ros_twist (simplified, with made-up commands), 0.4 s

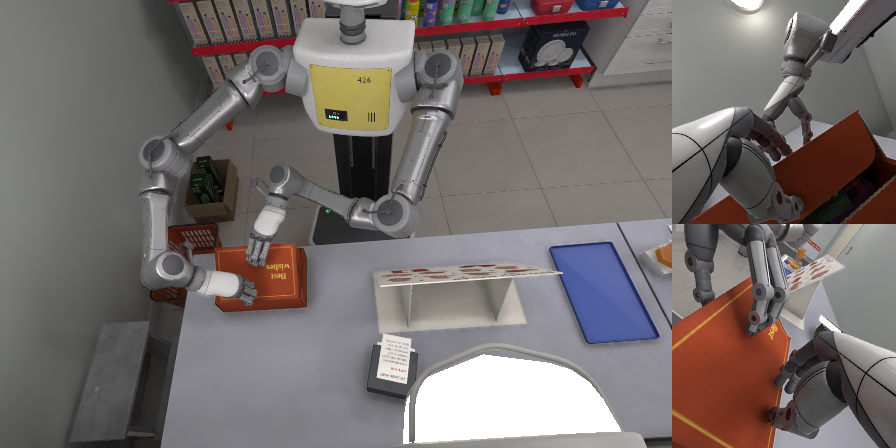R 640 -248 910, -3 6 -100, -8 99 7, 26, tips 15 30 134, 25 72 135, 6 71 135, -11 72 132. L 525 -222 942, 45 -20 -87, -89 0 -46, 55, tips 13 -15 134, 25 -86 136, 7 -86 136, -11 -87 131. Base. Camera 952 156 1886, -50 -15 -85, -17 98 -7

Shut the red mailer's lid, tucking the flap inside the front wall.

right_twist: {linear: {x: -0.008, y: -0.002, z: 0.003}, angular: {x: 0.04, y: -0.28, z: 0.00}}
right_gripper: {position: 0.026}
right_thumb: {thumb_x: 0.000, thumb_y: 0.000, thumb_z: 0.000}
right_index: {index_x: 0.000, index_y: 0.000, index_z: 0.000}
right_middle: {middle_x: 0.000, middle_y: 0.000, middle_z: 0.000}
right_ring: {ring_x: 0.000, ring_y: 0.000, ring_z: 0.000}
left_twist: {linear: {x: -0.021, y: -0.004, z: -0.055}, angular: {x: 0.09, y: -0.39, z: 0.00}}
left_gripper: {position: 0.053}
left_thumb: {thumb_x: 0.000, thumb_y: 0.000, thumb_z: 0.000}
left_index: {index_x: 0.000, index_y: 0.000, index_z: 0.000}
left_middle: {middle_x: 0.000, middle_y: 0.000, middle_z: 0.000}
left_ring: {ring_x: 0.000, ring_y: 0.000, ring_z: 0.000}
cmd_vel: {linear: {x: 0.000, y: 0.000}, angular: {z: 0.000}}
